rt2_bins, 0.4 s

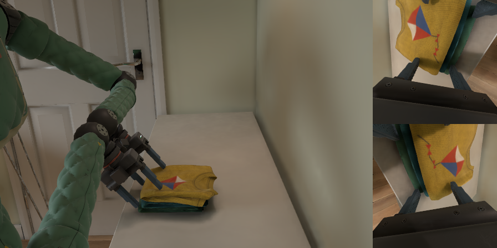R 489 -118 814, 60 -12 -79, 78 -12 61, 76. L 510 -2 816, 61 -11 -79, -78 13 -62, 75. Base. Camera 493 -974 1314, 13 93 -34, 99 -15 -5

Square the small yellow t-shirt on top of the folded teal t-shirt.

0 125 128 129 131 145 128 78 124 128 128 132 144 128 74 128 128 128
